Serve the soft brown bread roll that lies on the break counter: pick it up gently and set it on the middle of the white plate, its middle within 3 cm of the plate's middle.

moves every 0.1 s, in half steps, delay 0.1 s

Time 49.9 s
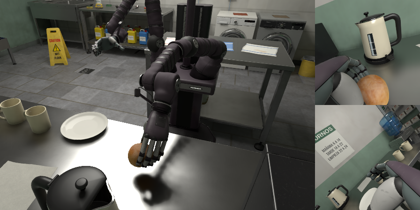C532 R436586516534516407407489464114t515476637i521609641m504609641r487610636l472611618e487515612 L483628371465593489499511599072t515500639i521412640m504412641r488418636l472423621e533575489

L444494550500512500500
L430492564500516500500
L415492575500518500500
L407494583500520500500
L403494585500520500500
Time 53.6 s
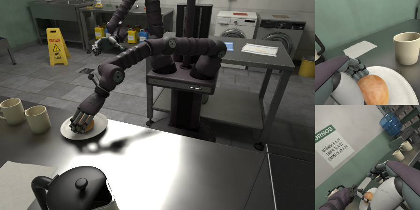C532 R436586516534516407407489464114t515476637i521609641m504609641r487610636l472611618e487515612 L417639427463593505540511591108t515521638i521399641m504397640r488399636l472396621e511581514

hold
L504494500m500501500
L506484500
L510470500
L518448501
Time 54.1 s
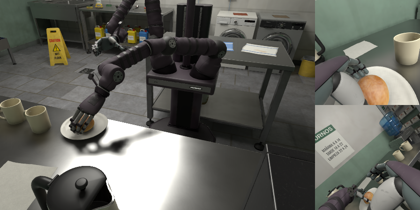C532 R436586516534516407407489464114t515476637i521609641m504609641r487610636l472611618e487515612 L417638427463593505540511591104t515518640i521399640m504398641r488398636l472395621e511580514

L528428503
L544406505
L558392510
L571388516
L583396521
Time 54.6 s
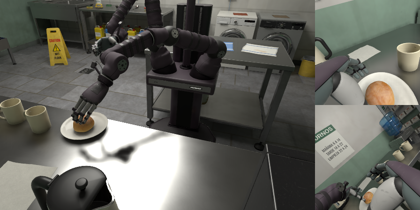C532 R436586516534516407407489464114t515476637i521609641m504609641r487610636l472611618e487515612 L424621428463593505540511591104t515518640i521399640m504398640r488398636l472395621e516562519

L591412527e548392546
L591428529
L581448527
L565462522
L544480515
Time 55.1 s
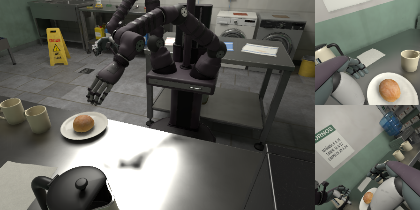C532 R436586516534516407407489464114t515476637i521609641m504609641r487610636l472611618e487515612 L441605433463593505540512591104t515518640i521399640m504398640r488398636l472395621e526542528

hold
L508496504
hold
hold
hold
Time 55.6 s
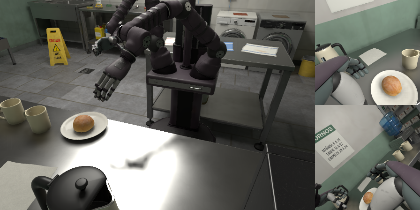C532 R436586516534516407407489464114t515476637i521609641m504609641r487610636l472611618e487515612 L445603435463593505540511591104t515518640i521399640m504398640r488398636l472395621e528540529

hold
hold
hold
hold
hold
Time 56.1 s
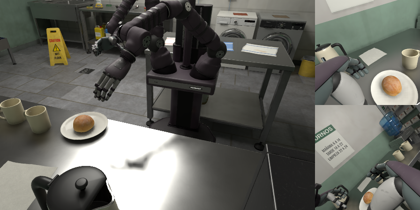C532 R436586516534516407407489464114t515476637i521609641m504609641r487610636l472611618e487515612 L445603434463593505540511591104t515518640i521399640m504398640r488398636l472395621e528540529

hold
hold
hold
hold
hold
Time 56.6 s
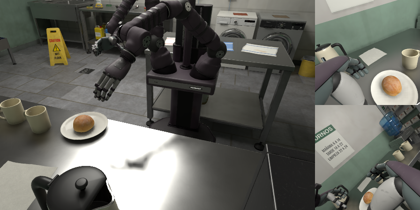C532 R436586516534516407407489464114t515476637i521609641m504609641r487610636l472611618e487515612 L445603434463593505541511591104t515518640i521399640m504398640r488398636l472395621e528540529

done
